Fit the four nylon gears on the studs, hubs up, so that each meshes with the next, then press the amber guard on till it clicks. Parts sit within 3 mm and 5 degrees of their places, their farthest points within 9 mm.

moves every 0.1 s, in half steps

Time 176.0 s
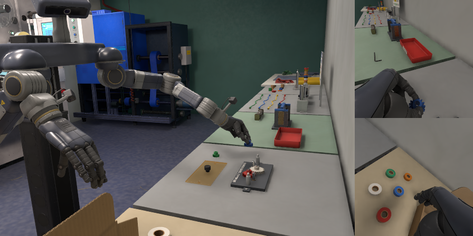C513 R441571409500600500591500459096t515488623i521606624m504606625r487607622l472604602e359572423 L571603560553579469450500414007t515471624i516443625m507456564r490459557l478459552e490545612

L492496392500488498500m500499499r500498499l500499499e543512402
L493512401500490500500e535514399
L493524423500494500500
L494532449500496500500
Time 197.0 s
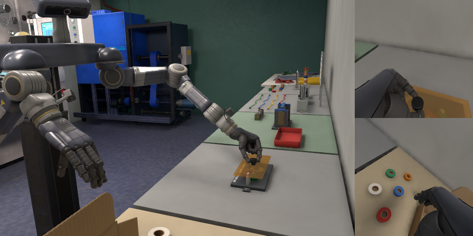C513 R441571409500600500591500459096t515488623i521606624m504606625r487607622l472604602e359572423 L567609518510582443402500482016t515477624i515438626m507455563r490457556l478459551e497534602

L498498502t500506500i499490500m500500502r500501502l500501501
L498488502t500513500i500482500m500503504r500503503l501503503e502484496
L496472504t500514500i500481500m500501507r500502506l501502505
L483456506t500508500m500500506r500501504l501501503
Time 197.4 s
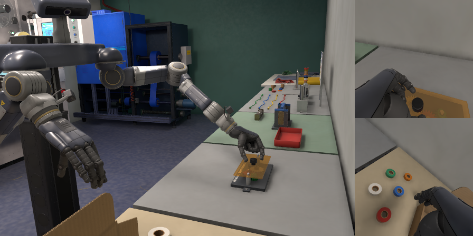C513 R441571409500600500591500459096t515488623i521606624m504606625r487607622l472604602e359572423 L567607518510582443402500482035t515488624i515421626m507457567r490460560l479461554e497531602

L466440514m500500506l500500502
L447432522m500500505r500500502l500500502e479448542
L430430528e470442551
L424436530r500500502e466446549
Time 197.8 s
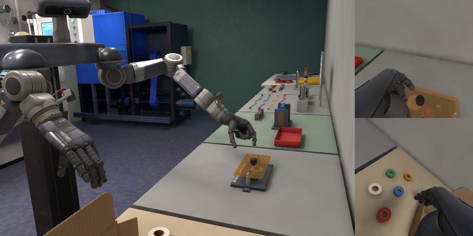C513 R441571409500600500591500459096t515488623i521606624m504606625r487607622l472604602e359572423 L557593522511582443402500482040t515491624i515415625m507457574r490460563l478461557e492521611

L426444530r500500502l501500502
L437454525r500500502
L454468519r500500502e474496533
L471482511l500500501e483508524
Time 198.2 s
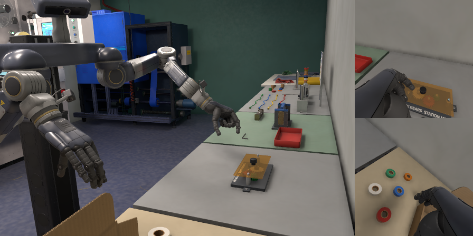C513 R440571409500600500591500459096t515488623i521606624m504606625r487607622l472604602e359572423 L544583527511582443402500482040t515491624i515415625m507457574r490460565l479461559e485515621

L485490506e490504513
hold
hold
hold
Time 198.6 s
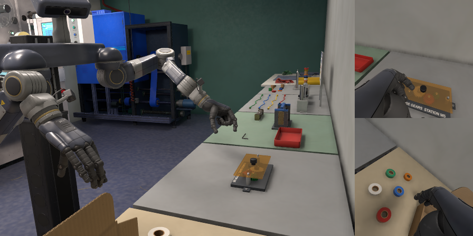C513 R441571409500600500591500459096t515488623i521606624m504606625r487607622l472604602e359572423 L542581528510582443402500482040t515491624i515415625m507457574r490460566l478461559e484515622

hold
hold
hold
hold
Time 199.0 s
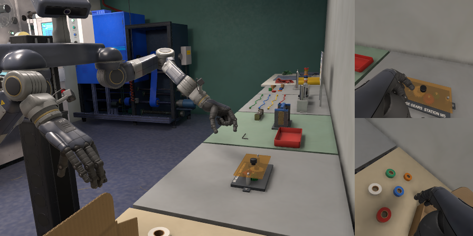C513 R441571409500600500591500459096t515488623i521606624m504606625r487607622l472604602e359572423 L542582528510582443402500482040t515491624i515415625m507457574r490460566l478461559e484515622

hold
hold
hold
hold
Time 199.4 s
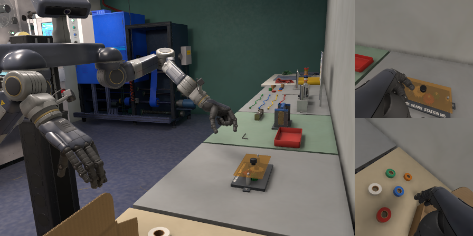C513 R441571409500600500591500459096t515488623i521606624m504606625r487607622l472604602e359572423 L542582528510582443402500482040t515491624i515415625m507457574r490460566l478461559e484515622

done
